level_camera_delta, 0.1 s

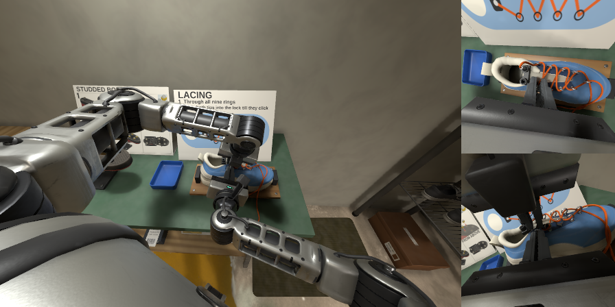R -3 421 340, 6 24 97, 95 27 -13, 3. L 4 405 371, -20 90 40, 95 27 -13, 9. Base. Head 28 45. Camera 530, 0 70 71, 100 0 0

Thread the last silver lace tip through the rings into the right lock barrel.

R498502492499499500497 L500488499499499500501
